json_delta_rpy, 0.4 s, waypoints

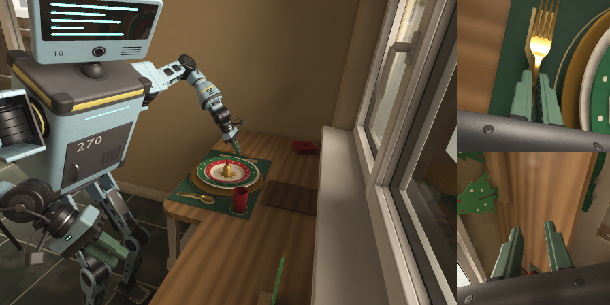R 523 -294 188, 61 37 -70, -60 -37 -71, 26. L 356 589 45, 48 10 -87, 21 -98 0, 6. Base. Camera 933 -564 670, -43 79 -44, 86 50 5

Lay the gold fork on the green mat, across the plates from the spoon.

{"right": {"position": {"x": 0.2, "y": 0.1, "z": -0.1}}, "left": {"position": {"x": 0.5, "y": 0.6, "z": -22.0}, "rotation": {"roll": 0.2, "pitch": 0.5, "yaw": 0.5}, "grip": 0.00}, "base": {"forward": -0.1, "left": 0.2, "turn_left": 0.0}}
